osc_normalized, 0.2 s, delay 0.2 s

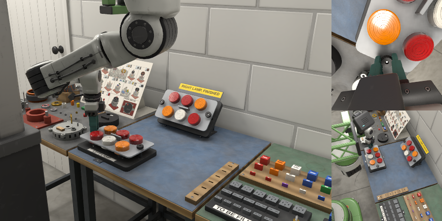R 532 485 70, 0 0 -100, -76 -64 -1, 24. Base. Camera -261 -526 613, 73 59 -35, 63 -78 2

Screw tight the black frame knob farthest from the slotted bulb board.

[0.000, 0.000, 0.000, 0.000, 0.000, 0.000, 0.25, 0.000, 0.000, 0.000]
